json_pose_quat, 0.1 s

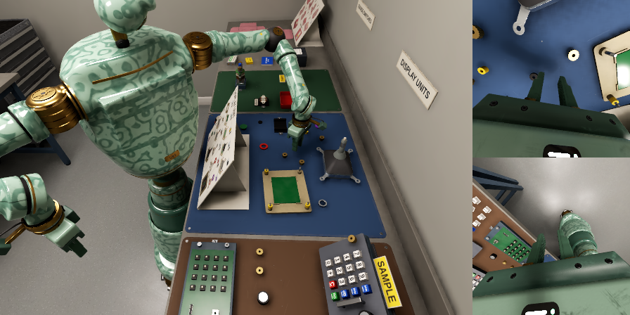R 340 -371 252, 0 0 -100, -95 -31 0, 25. L 364 454 54, 0 0 -100, 16 -99 0, 28. Base. Camera 841 -263 848, -55 44 -71, 67 74 -5
{"right": {"position": [0.340, -0.371, 0.252], "rotation": [0.000, -0.810, 0.587, 0.000], "gripper": 0.025}, "left": {"position": [0.364, 0.454, 0.054], "rotation": [0.002, 0.997, 0.082, 0.000], "gripper": 0.028}, "base": [0.000, 0.000, 0.000]}

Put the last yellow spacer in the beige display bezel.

{"right": {"position": [0.340, -0.372, 0.252], "rotation": [0.000, -0.810, 0.586, -0.001]}, "left": {"position": [0.346, 0.500, 0.049], "rotation": [0.000, 0.994, 0.112, 0.001]}}
